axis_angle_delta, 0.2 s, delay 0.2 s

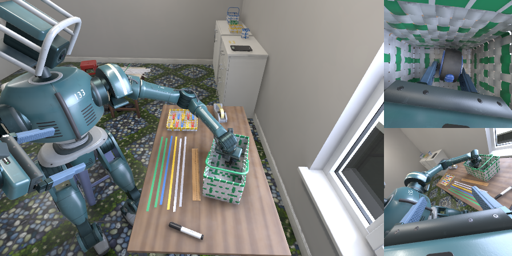R 383 -68 440, -27 89 -36, 92 13 -38, 110. L 463 532 33, -13 43 -90, 94 33 2, 50. Camera 821 -81 770, -56 54 -63, 69 72 1

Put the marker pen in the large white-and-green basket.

right position: 0.0 0.0 0.0
left position: 0.0 0.0 3.8; rotation: 0.97 0.19 -0.14 0.1
